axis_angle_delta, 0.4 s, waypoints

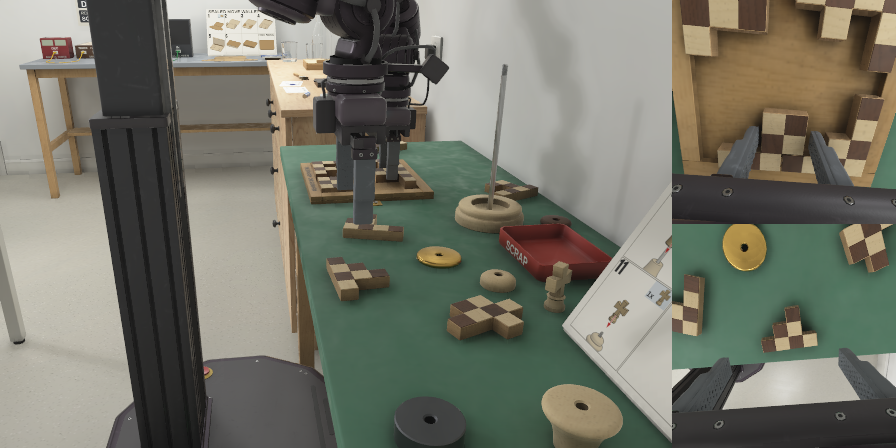R 184 -342 112, 0 0 -100, 0 -100 0, 110. L 321 51 27, 0 1 -100, 0 100 1, 51. Base. Camera 73 -962 325, 13 92 -37, 99 -14 0

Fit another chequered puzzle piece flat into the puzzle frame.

right position: 0.0 0.0 0.0
left position: 0.1 0.3 2.4; rotation: -0.10 -0.18 0.98 2.8
base: 0.0 0.0 0.0
